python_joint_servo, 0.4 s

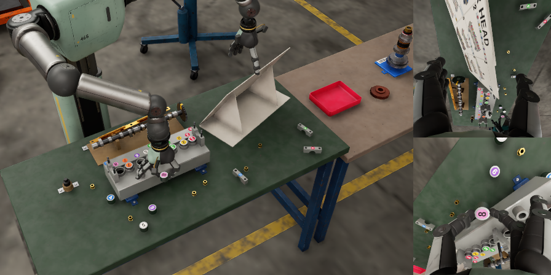R joints 96 16 -118 70 -66 14 -73, 639 -126 138, 1 1 -100, -79 -61 -2, 24, tips 0 -22 144, 23 90 139, 0 20 146, -23 92 138. L joints 134 46 -139 93 -73 27 -66, 564 392 321, 1 -1 -100, 97 -24 1, 126, tips 0 76 145, 23 -74 147, 0 -74 147, -23 -74 147. Torso joints 854. Base. Camera 1505 -796 1438, -49 50 -72, 72 70 0
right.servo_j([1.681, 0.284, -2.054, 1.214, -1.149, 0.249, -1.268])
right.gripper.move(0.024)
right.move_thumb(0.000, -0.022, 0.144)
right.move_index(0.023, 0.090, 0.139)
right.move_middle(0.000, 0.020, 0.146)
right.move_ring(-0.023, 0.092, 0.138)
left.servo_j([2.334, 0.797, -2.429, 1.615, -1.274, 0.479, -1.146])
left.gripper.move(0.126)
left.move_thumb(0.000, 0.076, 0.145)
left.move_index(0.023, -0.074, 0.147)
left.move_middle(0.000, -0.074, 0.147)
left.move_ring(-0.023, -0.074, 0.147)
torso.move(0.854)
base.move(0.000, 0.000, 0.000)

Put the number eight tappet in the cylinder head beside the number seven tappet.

right.servo_j([1.790, 0.569, -1.973, 1.712, -1.242, 0.137, -0.623])
right.gripper.move(0.009)
right.move_thumb(0.000, -0.010, 0.140)
right.move_index(0.023, 0.082, 0.144)
right.move_middle(0.000, 0.001, 0.139)
right.move_ring(-0.023, 0.088, 0.141)
left.servo_j([2.335, 0.798, -2.429, 1.615, -1.275, 0.479, -1.147])
